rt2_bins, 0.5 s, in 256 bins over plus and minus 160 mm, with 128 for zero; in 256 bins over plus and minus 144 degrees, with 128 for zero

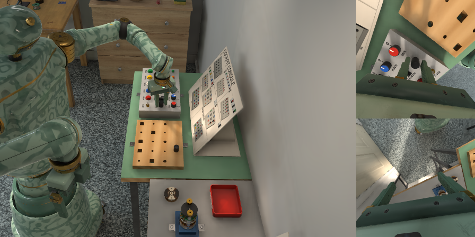R 424 -308 259, 0 0 -100, 0 100 0, 110. L 453 350 44, -1 1 -100, -79 -61 0, 29. Base. Camera 763 -707 969, -15 72 -68, 96 26 5

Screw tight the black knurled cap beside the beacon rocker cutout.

0 128 128 128 128 128 128 0 128 128 128 128 128 154 187 128 128 128
